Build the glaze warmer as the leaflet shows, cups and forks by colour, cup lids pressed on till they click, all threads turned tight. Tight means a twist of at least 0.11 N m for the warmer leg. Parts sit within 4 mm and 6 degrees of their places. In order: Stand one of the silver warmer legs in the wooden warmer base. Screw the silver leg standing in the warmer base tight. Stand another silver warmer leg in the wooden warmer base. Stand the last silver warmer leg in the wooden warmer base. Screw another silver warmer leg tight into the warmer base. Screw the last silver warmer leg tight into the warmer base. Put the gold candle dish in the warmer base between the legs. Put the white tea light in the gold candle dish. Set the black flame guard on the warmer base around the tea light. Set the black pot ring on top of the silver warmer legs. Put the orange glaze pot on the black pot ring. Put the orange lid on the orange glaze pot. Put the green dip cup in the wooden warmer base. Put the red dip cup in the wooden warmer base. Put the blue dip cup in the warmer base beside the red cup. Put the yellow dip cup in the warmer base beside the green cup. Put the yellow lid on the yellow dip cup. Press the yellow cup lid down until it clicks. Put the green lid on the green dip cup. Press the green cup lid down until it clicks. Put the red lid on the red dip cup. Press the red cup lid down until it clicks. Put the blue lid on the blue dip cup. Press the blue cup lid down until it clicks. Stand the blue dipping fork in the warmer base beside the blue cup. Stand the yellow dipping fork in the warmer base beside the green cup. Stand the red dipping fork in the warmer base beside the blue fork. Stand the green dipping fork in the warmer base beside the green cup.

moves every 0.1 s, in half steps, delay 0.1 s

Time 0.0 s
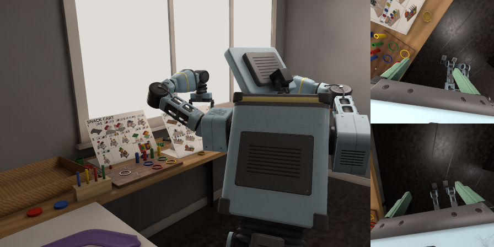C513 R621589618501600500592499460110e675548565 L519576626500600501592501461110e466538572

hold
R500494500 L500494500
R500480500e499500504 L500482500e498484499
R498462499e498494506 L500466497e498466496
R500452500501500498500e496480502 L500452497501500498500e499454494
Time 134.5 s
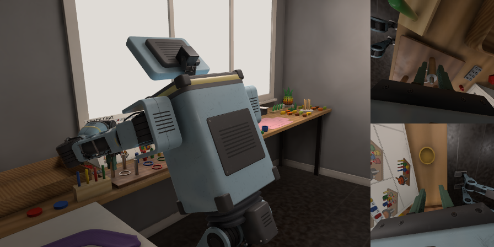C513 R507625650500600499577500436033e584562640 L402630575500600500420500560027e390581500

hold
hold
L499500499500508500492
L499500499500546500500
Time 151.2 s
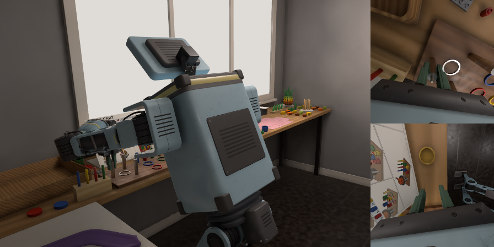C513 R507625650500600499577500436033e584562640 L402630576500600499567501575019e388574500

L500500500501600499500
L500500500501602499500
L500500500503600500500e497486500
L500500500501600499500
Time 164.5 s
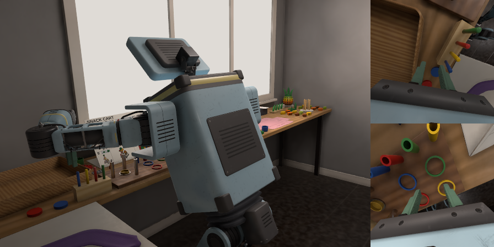C513 R464626625500600500590500544056e537567642 L367610542500600501577500436033e382559466

R587504569500512500500
R588506567500514500500
R588506567500514500500
R587506569500512497500e582486495
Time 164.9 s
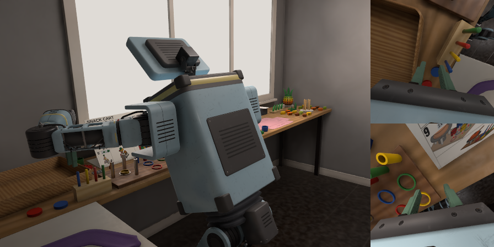C513 R483627640499600500594501535056e558567644 L367610542500600501577500436033e382559466

R587504569500512497500e578484491
R585504567500514500500e576488487
R587506566500514500500e573490484
R585506567501512499500
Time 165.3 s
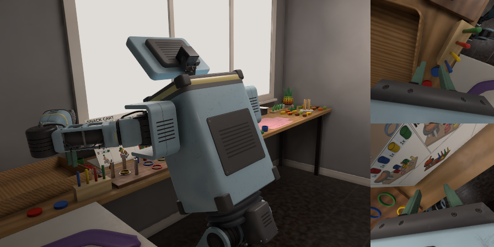C513 R502628655500600499597500526056e576564642 L367610542500600501577500436033e382559466

R587504569501512499500
R587504569500514500500
R588506567500514500500
R587506566501512499500
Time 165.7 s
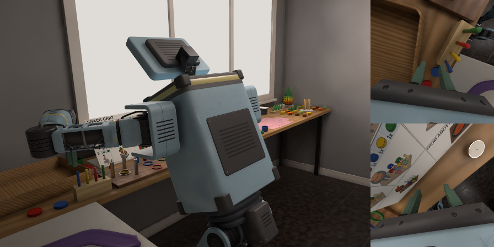C513 R521629670500600499599500516056e589562638 L367610542500600501577500436033e382559466

R585504567501512499500
R582504564500512500500
R578504560500512500500
R561504547501510499500
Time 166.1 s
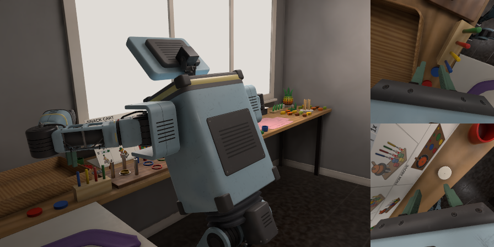C513 R540630684500600499600500507056e597561635 L367610542500600501577500436033e382559466

R540504533501506499500
R520502516
R506500506500502500500
hold
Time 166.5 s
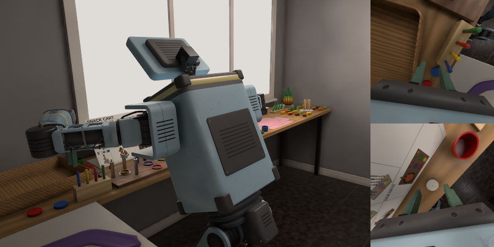C513 R547631691500600500600500503056e598561634 L367610542500600500577500436033e382559466

hold
R499500499
hold
hold
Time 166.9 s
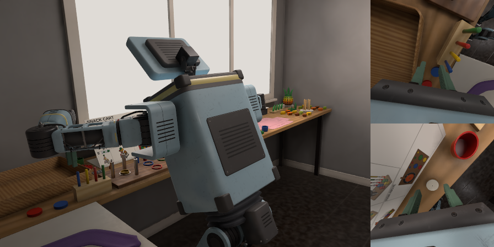C513 R547631690500600500600500502056e598561634 L367610542500600500577500436033e382559467

hold
R500512497
R500526497
R498538496
R498544496503500500500
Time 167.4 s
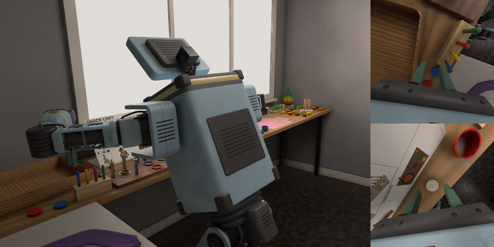C513 R547634690500600500600500502056e598562634 L367610542500600501577500436033e382559467

R500538497
R501526499e494500503
R501512499
hold
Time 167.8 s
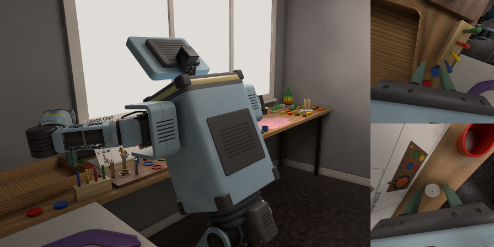C513 R547642689500600501600500502056e597564635 L367610542500600501577500436033e382559466

hold
R501500501
hold
hold
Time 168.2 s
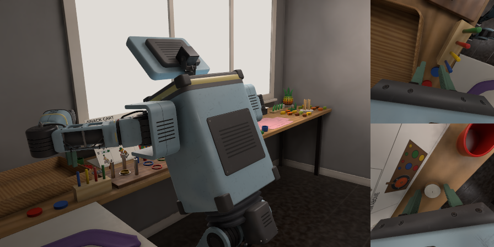C513 R547642689500600501600500502056e597563635 L367610542500600500577500436033e382559467

hold
R500500500500500500479
hold
hold
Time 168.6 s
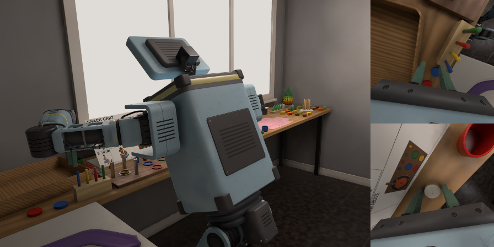C513 R547642690500600501600500502041e597563635 L367610542500600500577500436033e382559467

hold
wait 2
R497480497500498500500
R490458493500494500500
R471444478500490500500
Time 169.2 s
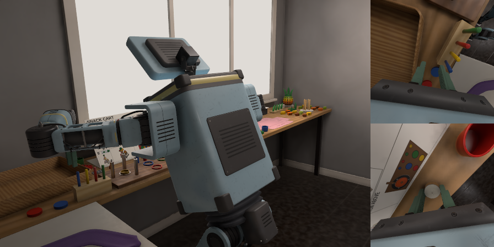C513 R547641689500600501600500503037e597563634 L367610542500600500577500436033e382559467

R451442462499486499500
R432452449500482500500
R419470440499480501500
R415484436499482501500
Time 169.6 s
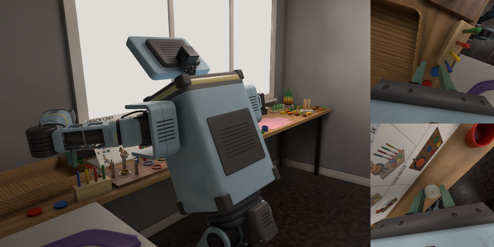C513 R537629682500600501599500513037e597561634 L367610542500600500577500436033e382558467

R416492434499484499500
R415496433500484500500e455502521
R413498434499484501500
R413496434499484501500
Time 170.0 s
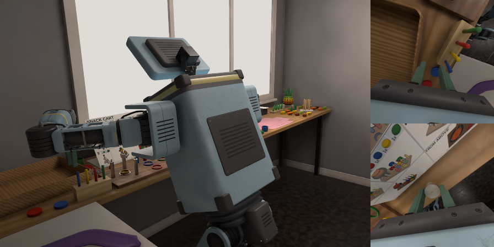C513 R519626667500600501597499526037e590562638 L367610542500600500577500436033e382559467

R415496433500486500500
R415498433500486500500
R415498436499486501500
R413496434499484501500e421504513
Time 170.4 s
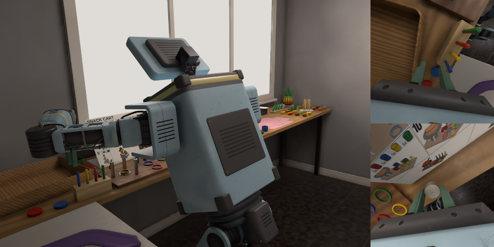C513 R500626653500600501593499537037e576564642 L367610542500600500577500436033e382559467

R415496433500484500500
R415496433500486500500
R416498434499486501500
R415496436499484501500
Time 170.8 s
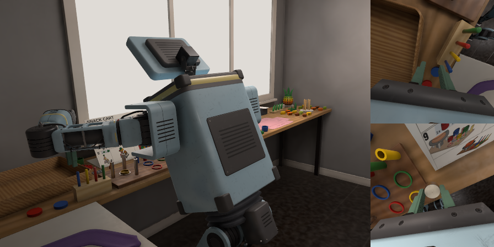C513 R481625638500600501588499547037e558565645 L367610542500600500577500436033e382559467

R413498434500484500500
R415496433500484500500
R415496433499486501500e406498477
R415496433499486501500
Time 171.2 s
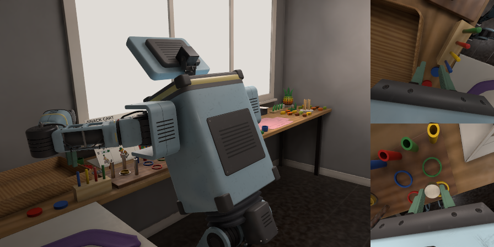C513 R462624623500600500582499558037e537567642 L367610542500600500577500436033e382559467

R416496434500484500500
R415496433500484500500
R415496436499486501500
R415498433499486501500
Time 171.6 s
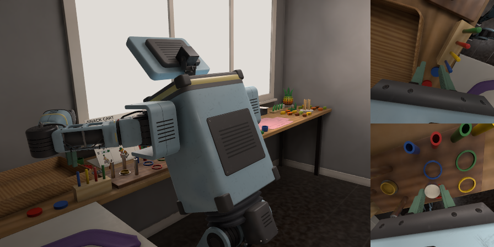C513 R444623609501600500575500567037e517567634 L367610542500600500577500436033e382559467

R416496434501484501500
R419496437501484501500
R425496442500488500500
R441498455499490501500
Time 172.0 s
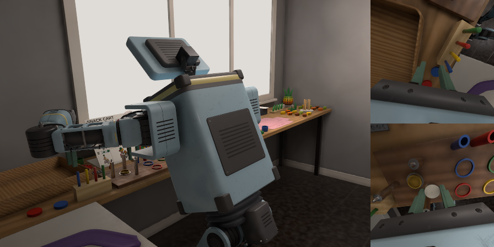C513 R425622594500600500566500575037e498566620 L367610542500600500577500436033e382559467

R461500468500492503500
R481500485
hold
hold
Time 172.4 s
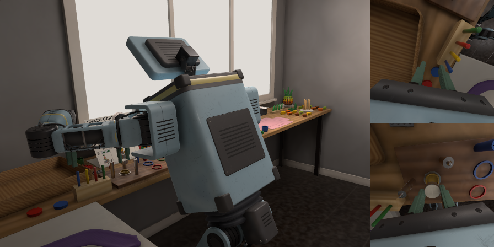C513 R416622587500600500562500578037e490566610 L367610542500600500577500436033e382559467

hold
hold
hold
R500500500
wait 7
R499520501
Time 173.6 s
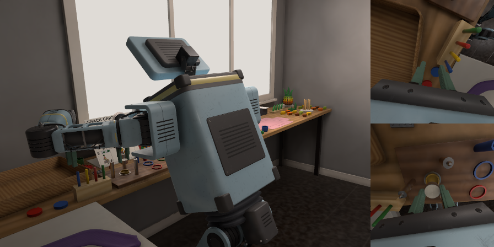C513 R416622587500600500562500578037e490566611 L367610542500600500577500436033e382559467

R497538503500500497500
R500544503
R500540500
R500532500
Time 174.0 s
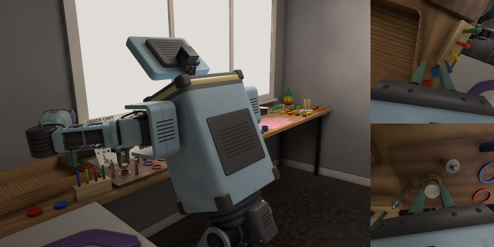C513 R416630587501600500562499578037e489569609 L367610542500600500577500436033e382559467

R500522500
R500520500
R500518500
R500510500
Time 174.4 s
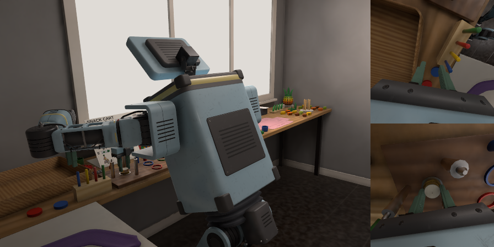C513 R416635587501600500562500578037e489572608 L367610542500600500577500436033e382559467

hold
hold
R500502500500500500510
hold
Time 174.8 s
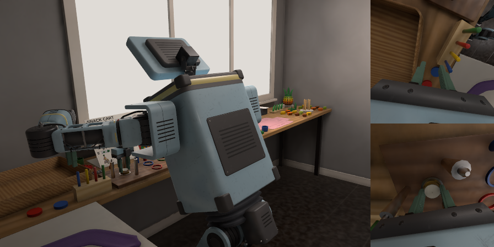C513 R415636587501600500562500578038e489572608 L367610542500600501577500436033e382559467

hold
hold
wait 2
R500478500500502500500 L509490508499494501500
R503454503 L519476518499488501500
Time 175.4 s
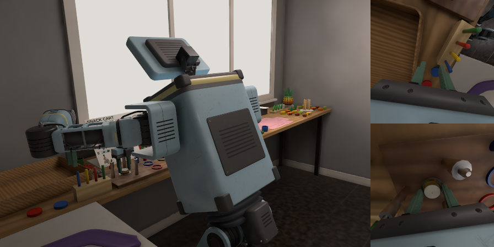C513 R416636587501600500562500578047e489572608 L368610542500600500577500436033e382559467

R517432514500506500500 L532462530500480500500
R537426525500510500500 L542452540499474499500
R563446538500512500500 L551442545499470499500
R585476550500510500500 L552440547500468500500
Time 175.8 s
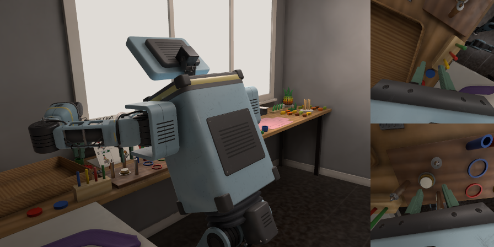C513 R421621591500600500567500575047e493566614 L375601550500600500587500450033e382556472

R596492556500510500500 L549444544500470500500
R598496557499510499500 L543448541500472500500e504470545
R596498556499510499500 L533462532500478500500
R596498556500510500500 L522474521500486500500
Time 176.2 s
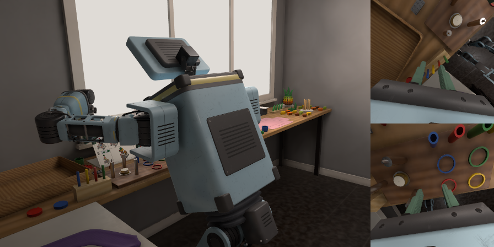C513 R442619603500600500572500569047e511565631 L385589559500600500596500470033e382551483

R596500556500510500500 L510488510
R596498556500508497500 L503496503500498500500
R596498556500508497500
R596498556499510499500
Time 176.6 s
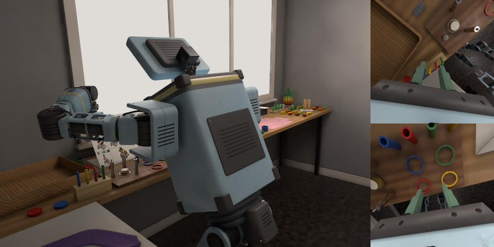C513 R463619615500600500577500564047e533565641 L388587561500600500597500475033e383549486

R596498556500510500500
R595498557501510499500
R596498558501510499500
R596498556499508499500
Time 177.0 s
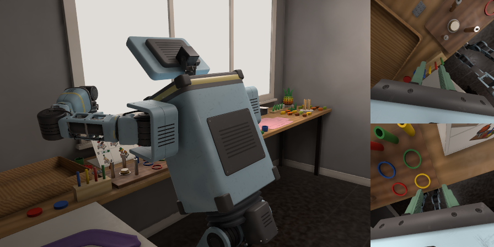C513 R484618628500600500582500558047e557564645 L388587561500600500597500475033e383549486

R593498553499508499500
R586498552501508499500
R566498541501508499500e569486483
R546498527e545486488
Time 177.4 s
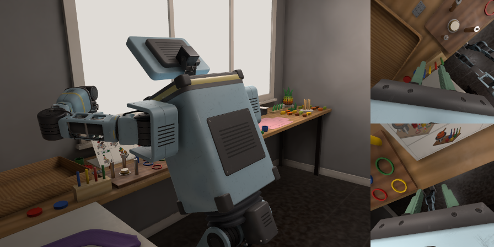C513 R504618639500600500585500553047e579562642 L388587561500600500597500475033e383549486

R522498512500502500500
hold
hold
hold
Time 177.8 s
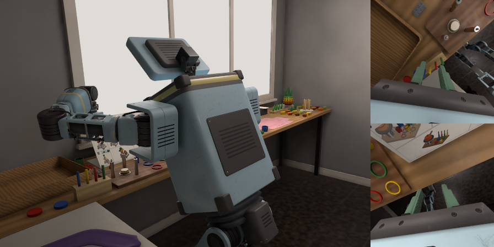C513 R508617642500600500586500551047e586560640 L387587561500600500597500475033e383549486

hold
B502498499
B505495496
R500502503 B509491493
B513486491
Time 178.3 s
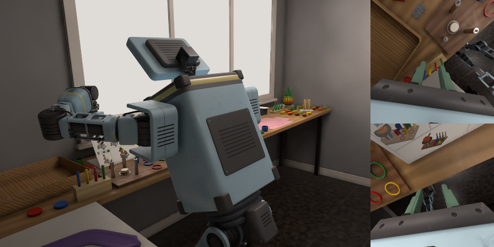C513 R509617643500600500586500550047e586560641 L388587564500600500597500474033e383549488

B517482489
B520479487
B523477484
B526474482
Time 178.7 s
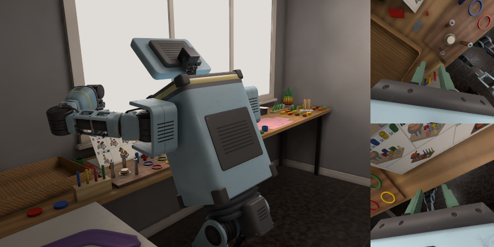C513 R515618655500600500588500547047e591560649 L391587580500600500596500471033e383549503

B528470480
B530468479
B533466477
B535464476
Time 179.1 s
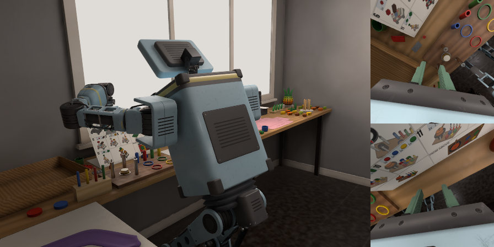C513 R525618674500600500591500542047e600560662 L397587607500600500594500465033e384549529

B535463475
B536462475
B536461475
B537461474
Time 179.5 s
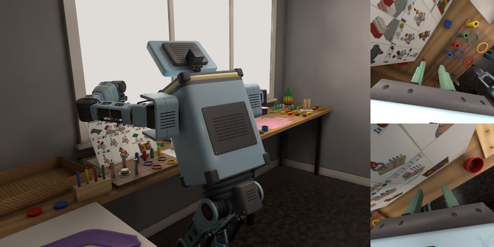C513 R539618696500600500594500535047e613560678 L406587639500600500591500458033e387549562

L500500500 B536462474
B536462475
B535463476
B534465476
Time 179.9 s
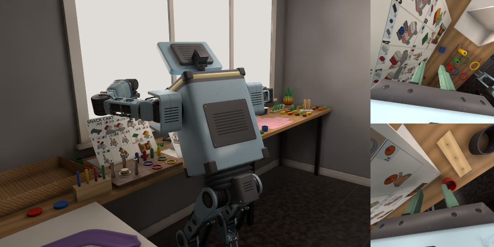C513 R555618717500600500596500527047e628560694 L418587671500600500587500451033e393549596

B532467477
B530469479
B527471481
B525474483
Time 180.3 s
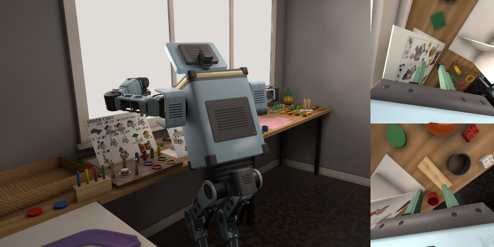C513 R571618735500600500598500521047e642560706 L431587697500600500583500445033e401549625

B522477485
B519480487
B516484489
B512488491
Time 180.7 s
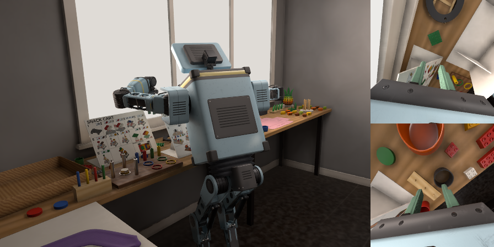C513 R582618746500600500599500516047e652560715 L440587715500600500581500441033e408549645

B508492494
B504496497
hold
hold
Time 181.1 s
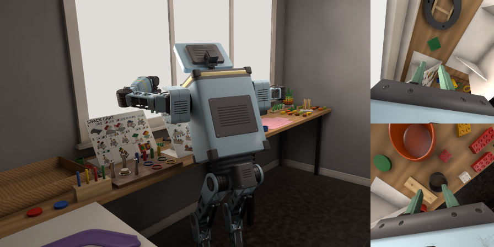C513 R585618749500600500599500515047e656560718 L443587720500600500580500440033e410549653

hold
hold
hold
L502508505500494500500
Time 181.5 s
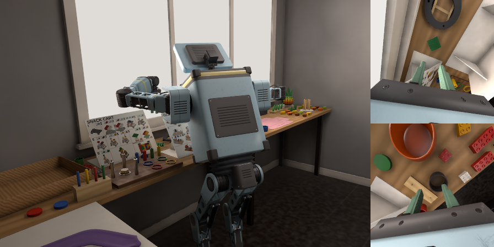C513 R585618749500600500599500515047e656560718 L443587720500600500580500440033e410549652

L506516511500486500500
L510526519500476500500
L512532524500470500503
L514536525500466500500
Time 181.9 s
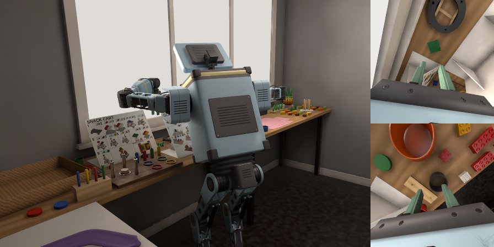C513 R585618749500600500599500515047e656560718 L445591723500600500587500451033e411551654

L517538528500464500500
L515540527500464500500
L514538529500464500500
L515540527500464500500
